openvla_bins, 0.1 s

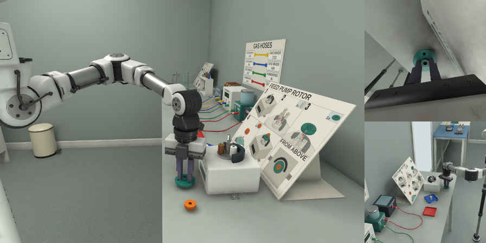R 8 162 633, -1 95 31, 95 11 -28, 19. Camera 382, 1 -95 -31

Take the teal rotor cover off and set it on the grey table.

128 131 129 128 128 128 1
